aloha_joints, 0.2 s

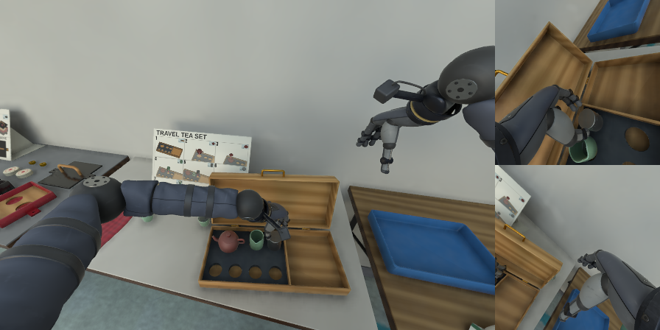R joints 83 54 -47 107 -112 101 -139, 541 -284 388, 0 0 -100, 100 0 0, 96, tips 15 -12 123, 21 106 124, 4 106 125, -13 107 122, -28 104 102. L joints 82 19 -101 99 52 -50 50, 512 -68 98, 1 -1 -100, -71 71 -1, 45, tips 15 -16 124, 24 -77 125, 6 -74 125, -10 -40 64, -21 -39 58. Torso joints 707. Base. Camera 138 4 635, 81 4 -59, 5 -100 0
[1.429, 0.338, -1.756, 1.735, 0.901, -0.874, 0.866, 0.47, 0.015, -0.016, 0.124, 0.024, -0.077, 0.125, 0.006, -0.074, 0.125, -0.010, -0.040, 0.064, -0.021, -0.039, 0.058, 1.445, 0.949, -0.817, 1.867, -1.952, 1.765, -2.427, 1.00, 0.015, -0.012, 0.123, 0.021, 0.106, 0.124, 0.004, 0.106, 0.125, -0.013, 0.107, 0.122, -0.028, 0.104, 0.102, 0.707, 0.000, 0.000, 0.000]

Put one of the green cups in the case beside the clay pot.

[1.443, 0.463, -1.779, 1.870, 0.873, -0.870, 0.887, 0.60, 0.015, -0.010, 0.124, 0.024, -0.083, 0.126, 0.006, -0.082, 0.125, -0.010, -0.040, 0.065, -0.021, -0.039, 0.058, 1.443, 0.952, -0.817, 1.872, -1.952, 1.763, -2.425, 1.00, 0.015, -0.012, 0.123, 0.021, 0.106, 0.124, 0.004, 0.106, 0.125, -0.013, 0.107, 0.122, -0.028, 0.104, 0.102, 0.708, 0.000, 0.000, 0.000]
